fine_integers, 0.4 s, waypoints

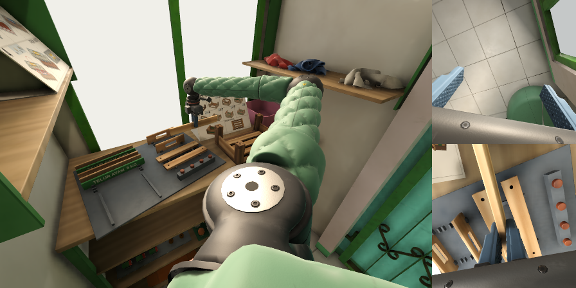R 468 -888 191, 0 0 -100, -79 61 0, 8. L 457 466 52, 6 16 -98, 25 -96 -15, 110. Base. Head -72 34. Camera 83 -86 662, 26 -79 -56, -95 -31 0
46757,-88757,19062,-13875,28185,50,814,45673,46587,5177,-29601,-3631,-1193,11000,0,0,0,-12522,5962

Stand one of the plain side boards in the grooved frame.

37320,-100649,19111,-13267,28454,-4,13,45639,46576,5134,-29597,-3631,-1190,11000,4,-1,0,-12516,5963
